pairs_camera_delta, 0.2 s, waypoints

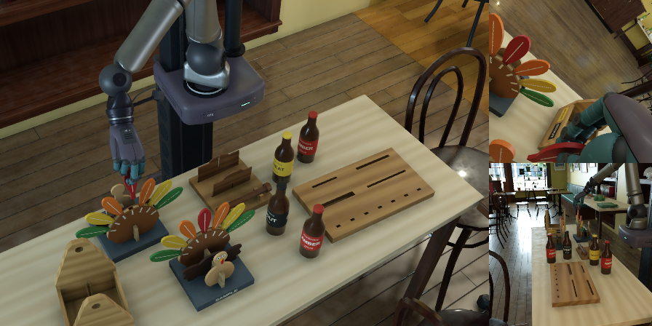R -277 32 1498, -20 75 63, 46 64 -61, 1, tips 14 38 125, 24 53 126, 6 56 125, -10 43 56, -22 42 51. Base. Camera 1401, 5 -68 -73

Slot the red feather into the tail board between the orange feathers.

position x=-12 y=+21 z=+29 rotation rx=-0.1 ry=+0.1 rz=+0.2 grip=-1 thumb thumb_x=+2 thumb_y=+14 thumb_z=-5 index index_x=-2 index_y=-7 index_z=-3 middle middle_x=+0 middle_y=-5 middle_z=-3 ring ring_x=+0 ring_y=-1 ring_z=+0 little little_x=+0 little_y=+0 little_z=+0 | base forward=+0 left=+0 turn_left=+0.0
